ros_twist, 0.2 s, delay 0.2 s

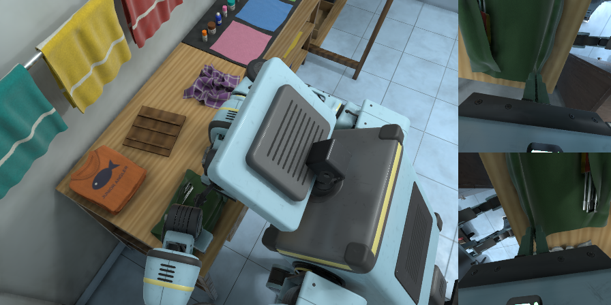R 401 44 848, 0 0 -100, 100 -10 0, 7. L 418 204 848, 1 0 -100, -100 10 -1, 2. Base. Camera 217 372 1811, 21 -43 -88, -91 -41 -2

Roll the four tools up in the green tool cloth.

right_twist: {linear: {x: 0.044, y: -0.004, z: 0.060}, angular: {x: 0.00, y: 0.00, z: 0.00}}
right_gripper: {position: 0.007}
left_twist: {linear: {x: 0.044, y: -0.005, z: 0.060}, angular: {x: 0.00, y: 0.00, z: 0.00}}
left_gripper: {position: 0.000}
cmd_vel: {linear: {x: 0.000, y: 0.000}, angular: {z: 0.00}}
